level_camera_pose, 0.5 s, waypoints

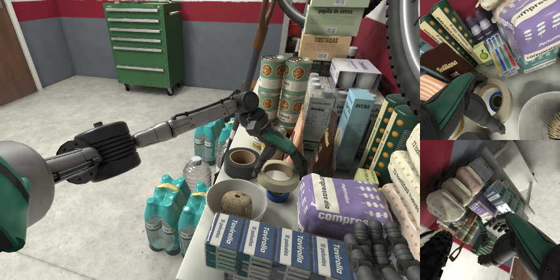R 196 189 173, 11 -22 97, 3 98 22, 73, tips 15 3 125, 21 91 126, 4 91 125, -12 91 122, -27 93 108. L 183 433 527, -1 99 -11, -100 0 8, 96, tips 15 14 122, 21 -110 122, 4 -108 124, -13 -105 122, -28 -104 103. Camera 507, 0 52 85, 100 0 0
R549547293511478597503598522073t500500500i500500500m500500500r500500500l500500500 L546608382499599489400500508096t500500500i500500500m500500500r500500500l500500500

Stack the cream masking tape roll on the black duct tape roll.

L544603383499599489400500508093t500485503i499510503m500503500r500503500
